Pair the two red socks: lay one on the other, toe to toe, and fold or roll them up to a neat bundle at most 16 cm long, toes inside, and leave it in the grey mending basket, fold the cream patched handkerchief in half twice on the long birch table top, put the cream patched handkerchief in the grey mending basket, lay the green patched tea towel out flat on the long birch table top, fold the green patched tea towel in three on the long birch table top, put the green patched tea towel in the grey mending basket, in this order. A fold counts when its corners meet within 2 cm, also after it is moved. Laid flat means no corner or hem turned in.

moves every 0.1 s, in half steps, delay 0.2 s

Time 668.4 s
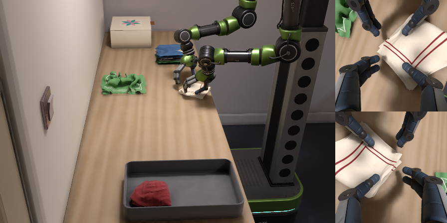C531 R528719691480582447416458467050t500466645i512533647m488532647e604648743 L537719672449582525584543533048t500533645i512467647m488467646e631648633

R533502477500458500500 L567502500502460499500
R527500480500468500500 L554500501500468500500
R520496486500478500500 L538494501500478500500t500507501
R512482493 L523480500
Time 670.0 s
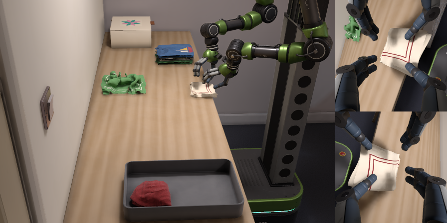C531 R551710692460573445425439474062t500460645i512538647m488539647e633645757 L559710674435571526576560525062t500540646i512462647m488461646e656640618

R564518519492528526500 L538518506493530525500
R555524515493518525500 L537526504494518522500
R540526509495510519500 L530526504497510518500
R524518505 L519520501
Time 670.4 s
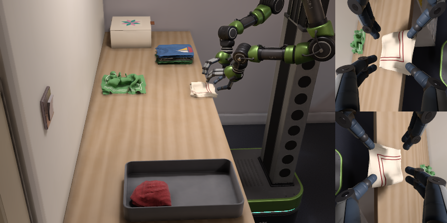C531 R562711695439564452431428492062t500460645i512538647m488539647e645638773 L564711676431563536569572507062t500540646i512462647m488461646e660637612

R510510501499502505500
L502504499499500503500
hold
hold
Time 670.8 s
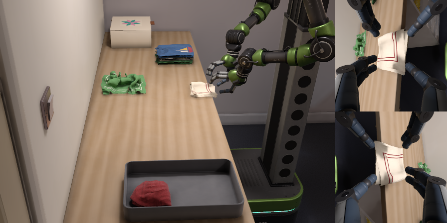C531 R566714696434558453436424496062t500460645i512538647m488539647e643635783 L567714676428559538565576504062t500540646i512462647m488461646e659635606

hold
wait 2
R495502499 L496500500
hold
hold
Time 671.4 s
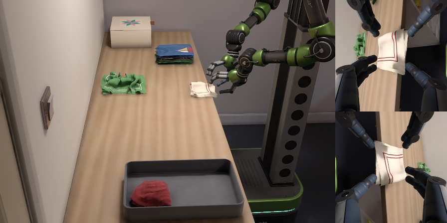C531 R566714696434558453436423496062t500460645i512538647m488539647e643635783 L567715676428558537564577504062t500540646i512462647m488461646e659635606

hold
hold
R507518500t500498500i500503500m500502500 L507518500t500502500i500497500m500498500
R512536500 L512538500
R509560499i500502500 L507560500i500498500
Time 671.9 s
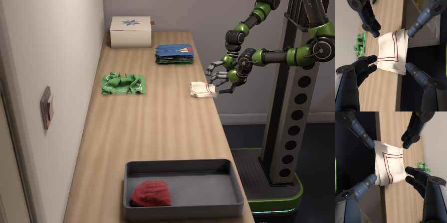C531 R565715696434558453436423496062t500460645i512538647m488539647e643636782 L567715676428558537564577504062t500540646i512462647m488461646e659635607

R497568499 L497568499
R477558500 L476558498
R458536499t500504500i500496500m500496500 L460538498t500496500i500504500m500504500
R452516498t500505500i500495500m500495500 L454516497t500495500i500505500m500505500
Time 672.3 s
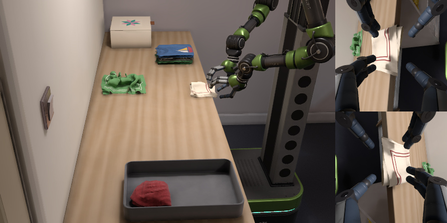C531 R566723696434558453436423496066t500458645i512541647m488540647e640637781 L568723676428558537564577504065t500542646i512459647m488460646e656637607

R461504497t500505500m500495500 L461504497t500495500i500505500m500505500
R478498499t500505500i500495500m500495500 L477498497t500495500i500505500m500505500
R493496500t500505500i500495500m500495500 L493496500t500495500i500505500m500505500
R503494501t500505500i500495500m500495500 L503494501t500495500i500505500m500505500
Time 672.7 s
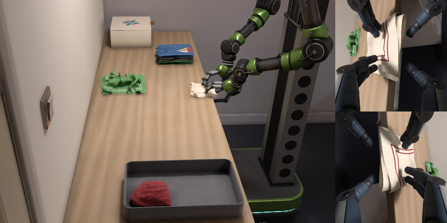C531 R559727696434558453436423496058t500462645i512537647m488537647e641640773 L561728676428558538564577504057t500538646i512463647m488463646e655640615

Rt500505500i500495500m500495500 L505494501t500495500i500505500m500505500
R505496501t500505500i500495500m500495500 L507494500t500495500i500505500m500505500
R505496501t500505500i500494500m500495500 Lt500495500i500505500m500505500
R507494500t500505500i500494500m500494500 L504496500t500495500i500505500m500505500
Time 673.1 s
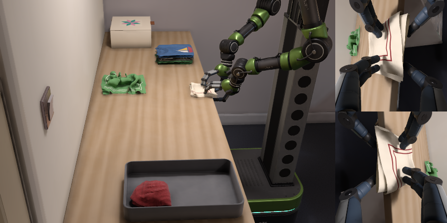C531 R559727696434558453436423496047t500468645i512532647m488532647e641640772 L560727676428558537564577504047t500533646i512468647m488469647e655640616

Rt500505500i500494500m500495500 L504494500t500495500i500505500m500505500
R504494500t500505500i500494500m500494500 L505494501t500495500i500505500m500505500
R504494500t500505500i500494500m500494500 L505494501t500495500i500505500m500505500
R507494500t500505500i500494500m500494500 L505494501t500495500i500505500m500505500
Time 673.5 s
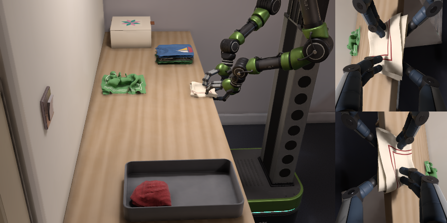C531 R560726696434558453436423496035t500474645i512525647m488526647e641640773 L561726675428558537564577504035t500527646i512474647m488474647e655639615

R507496500t500505500i500494500m500494500 L506494499t500495500i500505500m500505500
R505496501t500505500i500494500m500494500 L507496500t500495500i500505500m500505500
R504494500t500505500i500494500m500494500 L507496500t500495500i500505500m500505500
R504494500t500505500i500494500m500494500 L505496501t500495500i500505500m500505500
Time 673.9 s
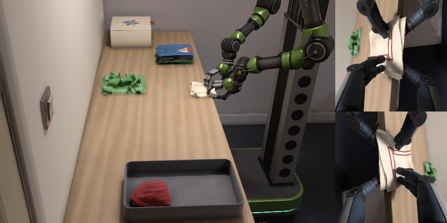C531 R561725696434558453436423496022t500479645i512518647m488519647e641639774 L562725676428558537564577504023t500521646i512480647m488480647e656639614

R504494500t500505500i500494500m500494500 L504494500t500495500i500506500m500505500
R505496501t500505500i500494499m500494499 L504494500t500495500i500506500m500505500
R505494501t500505500i500494499m500494499 L504494500t500495500i500506500m500505500
R507494500t500505500i500494500m500494500 L505494501t500495500i500506500m500505500
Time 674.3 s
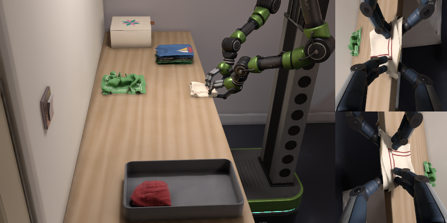C531 R561724696434558453436423496010t500485645i512512647m488513647e641639775 L563724676428558537564577504012t500515646i512486647m488486647e656638613

R504492500t500505500m500495500 L505494501t500495500i500506500m500505500
R502484499t500505500i500495500m500494500 L500484500501500497500t500495500i500506500m500505500
R493470500501500497500t500506499i500494499m500493499 L493470500t500494499i500506499m500506499
R480440498500500496500t500503499i500496499m500495499 L478440499501500495500t500493499i500507499m500507499
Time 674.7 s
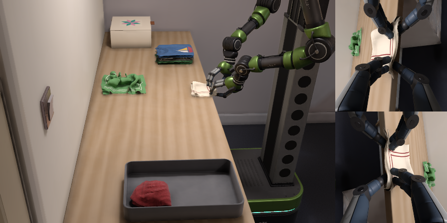C531 R562723696434558453436423496000t500490646i512506647m488508647e642638777 L564723676428558537564577504001t500510646i512492647m488490647e656638611

R466412497500500493500t500512494i500489495m500490495 L465412499500500493500t500498499m500507499
R453392495500500493500t500522488i500482491m500483491 L452390498500500493500i500504499m500508499
R444384495500500493500t500528484i500477488m500478488 L445382497500500493500t500490496i500509496m500507497
R439382494500500493500t500527484 L440382496t500480490i500515492m500513493
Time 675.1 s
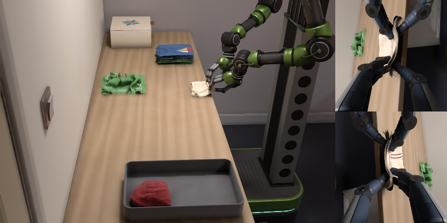C531 R560715696435560453434425495000t500490647i512505648m488505648e644638775 L561715676429560538566575504000t500509647i512493649m488493648e659638614

R435384496i500478488 L435386496500500496500t500471484i500522488m500519489
R430388494500500496500 L430390494500500496500t500471483i500523487m500521488
R426396496501500497500m500480489 L428396495500500496500
R436414498501500497500 L435412496
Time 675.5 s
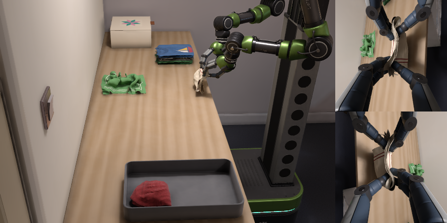C531 R550695695438563453431428495000t500492646i512504647m488504647e644640767 L552695675432562538569572505000t500508646i512495648m488495647e657640621

R451434499 L451434496
R472462500 L470462496
R488480500 L487482498
R498494501
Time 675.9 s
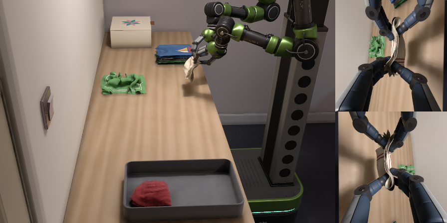C531 R539680694439564453430429495000t500492646i512504647m488504647e636644759 L540680675433564538570571504000t500508646i512495648m488495647e647644628

hold
hold
hold
hold
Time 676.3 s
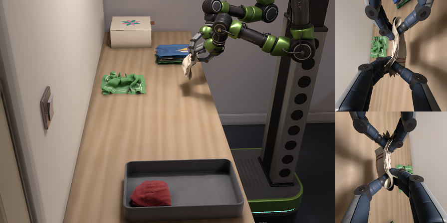C531 R537677694439564453430429495000t500492646i512504647m488504647e634645757 L538677674433564538570571504000t500508646i512495648m488495647e645645629

hold
hold
B500501500
B501506502
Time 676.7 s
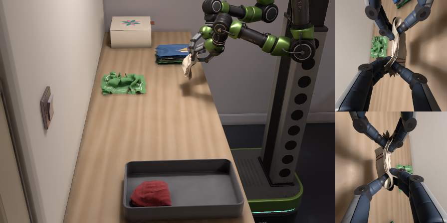C531 R537677694439564453430429495000t500492646i512504647m488504647e634645757 L538677674433564538570571504000t500508646i512495648m488495647e645645629

B503515506
B506526510
L501500490502500499500 B508535514
B509544517
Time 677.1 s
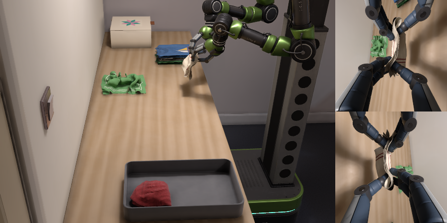C531 R537677692439564452430429495000t500492646i512504647m488504647e634645755 L538677672433564537570571505000t500508646i512495648m488495647e645645626

B510552520
B511558523
B512562525
B513565526
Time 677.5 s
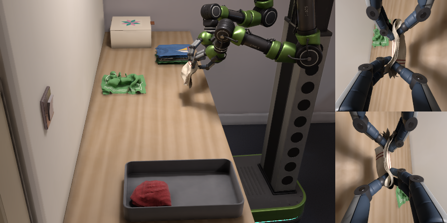C531 R535677668442564450430429491000t500492646i512504647m488504647e628645737 L537677649431564534570571508000t500508646i512495648m488495647e646645609

B513568527
B513569527
B513568527
B513565526
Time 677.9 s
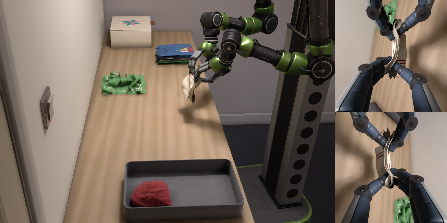C531 R534677633446564446431429486000t500492646i512504647m488504647e622645709 L538677614429564529569571514000t500508646i512495648m488495647e649645582

L504500500 B512562525
L503500503 B511557522
B510550520
B508542517
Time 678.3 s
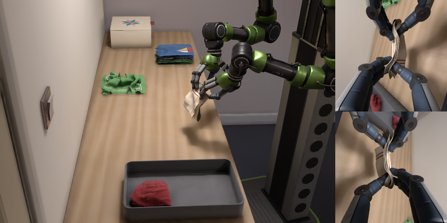C531 R536677597450564442432429481000t500492646i512504647m488504647e618645679 L541677578427564524568571519000t500508646i512495648m488495647e655645556

B507533514
B505524509
B503514506
hold
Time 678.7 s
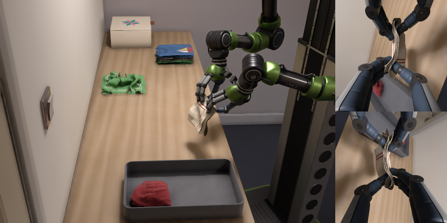C531 R539677573453564439433429477000t500492646i512504647m488504647e617645660 L546678554426564520567571523000t500508646i512495648m488495647e660645538

hold
hold
hold
hold
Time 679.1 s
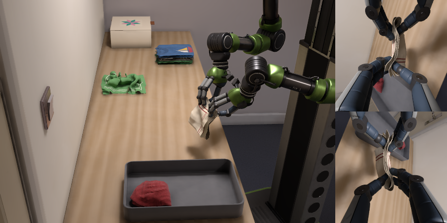C531 R540677569454564439433429476000t500492646i512504647m488504647e617645656 L546677550426564519567571523000t500508646i512495648m488495647e661645535

hold
R497500482500502500500 L495500481500502500500
R489502466500504500500 L487502464500504500500
R478506438500508500500 L473504435500506500500
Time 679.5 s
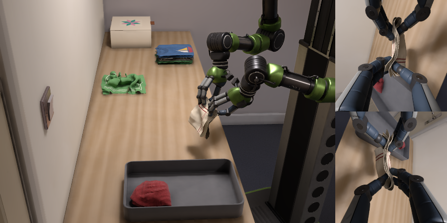C531 R540677569454564439433429477000t500492646i512504647m488504647e617645656 L546677551426564519567571523000t500508646i512495648m488495647e661645535

R469508413500510500500 L460508411500510500500
R462508394500512500500 L453510392500512500500
R460508386500512500500 L451510383500512500500
R461508382500514500500 L452508380500512500500
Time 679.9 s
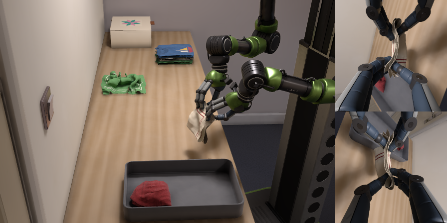C531 R537678561451564441433429479000t500492646i512504647m488504647e610647652 L543678542426564522568571521000t500508646i512495648m488495647e656646538

R463508383500514500500 L453508382498512501500
R463508383500514500500 L453508382498512501500
R462508386500512500500 L453508384498512501500
R462508386500512500500 L453508384500512500500
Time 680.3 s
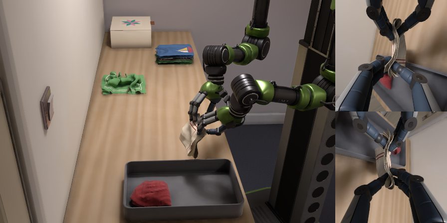C531 R530680541447564445431429484000t500492646i512504647m488504647e597649638 L534680522428564528569571516000t500508646i512495648m488495647e640648537

R462508386500512500500 L453508384498512501500
R464508385500514500500 L453508384498512499500
R465512391500514500500 L455514392498512499500
R475534411500510500500 L467532412499510498500
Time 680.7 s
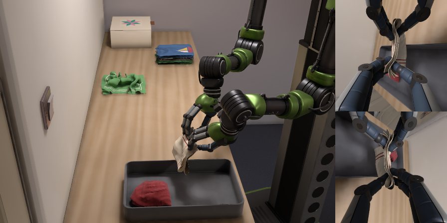C531 R523682522443564449430429489000t500492646i512504647m488504647e587646621 L526682502430563533570571511000t500508646i512495648m488495647e624648528

R488558437500508500500 L483556436
R508580467499504498500 L505578466
R528588489 L526588489498502499500
R549584504498500494500 L546584502498500494500
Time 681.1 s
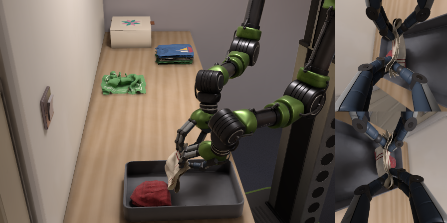C531 R517687505439564454430429494000t500492646i512504647m488504647e581641607 L519687486433564538571570506000t500508646i512495648m488495647e612644517

R562574509500500492500 L560572507498500492500
R564568508499500490500 L564564506499500490500
R560564507501500487500 L559562505499500488500
R553562507501498487500 L552560503499500488500
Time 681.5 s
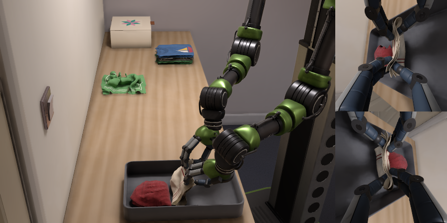C531 R524701504440566454428431495000t500492646i512504647m488504647e582641606 L525702484435566538572569505000t500508646i512495648m488495647e615645518

R547556506501498489500t500526485i500479488 L545556505501500489500i500522488m500520489
R537546507500500492500t500517490i500487492m500488493 L536544505500500492500t500482489i500514492m500512493
R528534505500500494500t500500497i500504497m500504498 L526532506500500494500t500500496i500497497m500496497
Rt500488500i500515500m500515500 Lt500513499i500486499m500486499
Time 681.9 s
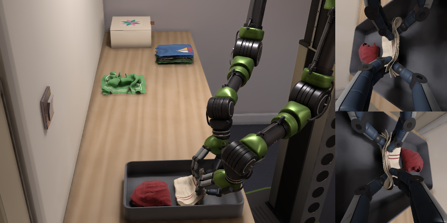C531 R533712504445570454423436494000t500492646i512504647m488504647e584641606 L534712485439570538577564505000t500508646i512495648m488495647e618646519

Rt500485501i500517500m500517500 Lt500515500i500484499m500484500
R501498502t500486502m500515501 L498498501t500515502i500485501m500486502
R496494501t500494500i500506500m500507500 L496494501t500506501i500493501m500494501
R494494502m500502500 L494492502
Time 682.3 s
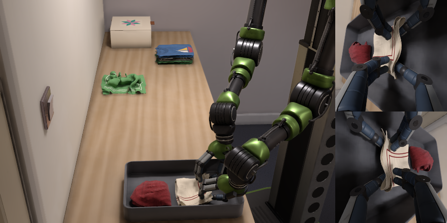C531 R536717505447571454422438494015t500483645i512515646m488515646e584641606 L538717485441571539578562506014t500517645i512485646m488485646e619646520

R494492502 L494492502t500499500
R495494503 Li500501500
R495492505502502499500 L495494497496498499500
R496494516510508499500 L499494488489492499500
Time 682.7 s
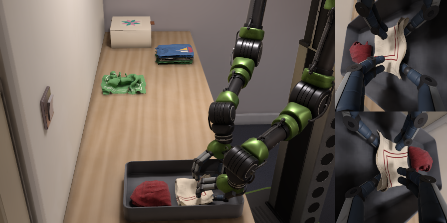C531 R535716505447571454422438494027t500477645i512521647m488522646e584641606 L537716485441571539578562506027t500523646i512478647m488479647e618646519

R497494528517514502500 L500494477483486498500
R499492537523518502500 L504492468477482498500
R500484541527520499500 L505484464474480496500
R503466534521516494500 L507466471477484492500
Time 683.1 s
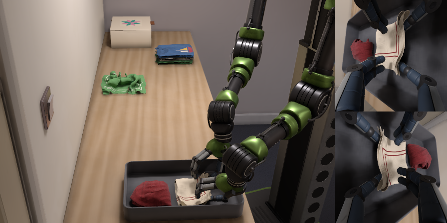C531 R534715507446573459421439494027t500477645i512521647m488522646e584641605 L536716483441573533579561506026t500522646i512479647m488479647e619646520

R504444524514512490500 L509446481485490489500
R505430513502502485500 L507428494495498489500
R505422503493494481500 L507420502502504493500
R503422495481488482500 L503420510506510500500
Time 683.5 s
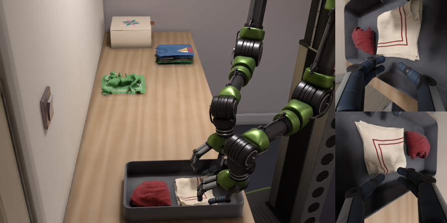C531 R535711513444579474419441494027t500477645i512521647m488522646e584641605 L537711477441579517581559505026t500522646i512479647m488479647e621647522

R500426492473484482500 L500426515510514508500
R500440492474484486500 L500440515509514510500
R498454494479486489500 L499456513508512508500
R499474496 L500474508
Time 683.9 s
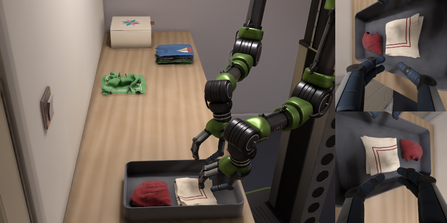C531 R535698512454582465414449494027t500477645i512521647m488522646e583642608 L538698478443579522582558503026t500522646i512479647m488479647e620646522

R500488500
hold
hold
hold
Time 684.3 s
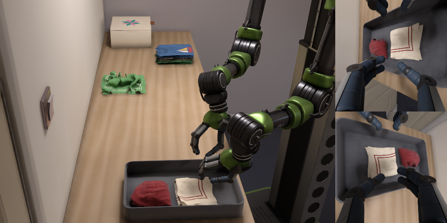C531 R535692511461580455412453493027t500477645i512521647m488522646e583643610 L537692479442576527580560501026t500522646i512479647m488479647e620646521

hold
hold
R501498504 L501498504
R503498505 L502498506
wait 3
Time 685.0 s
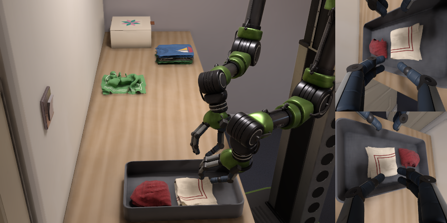C531 R535692511460580455412453493027t500477645i512521647m488522646e583643611 L537692479442576528580561501026t500522646i512479647m488479647e620646521

hold
R489498513t500501500i500499500m500499500 L495496512t500499500i500501500m500501500
R476498527501498502500t500506498i500495499m500495499 L483496523500496500500
R453496551502496501500t500502500i500498500m500498500 L466494542499492498500
R436494572503494503500t500507498i500494498m500494498 L452494560499488496500
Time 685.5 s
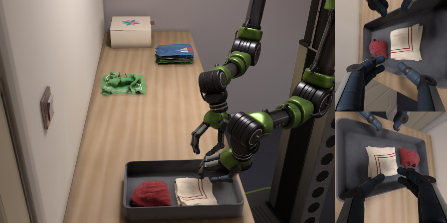C531 R535692511460580455412453493027t500478645i512521646m488521646e583643611 L537692480442576528580561501026t500522646i512479647m488479647e620646522

R422492589505492503500t500498501i500501500m500501500 L441492573499486496500
R415494595505492505500m500502501 L436492579499486496500
R414494597505492505500i500503501 L432492580499486498500
R411494596505492505500 L432494580499486498500
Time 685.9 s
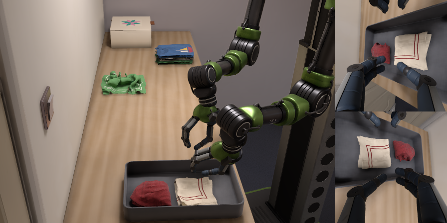C531 R525692521461580455413452490017t500483644i512517645m488517645e582644615 L530692488441577524581559506024t500521645i512480647m488480647e619646523

R414496597507492504500 L432496580501484496500
R411500596507492504500 L434500579501484496500
R412504597508494506500 L432502580501486496500
R411508596505494505500 L434508579501486496500
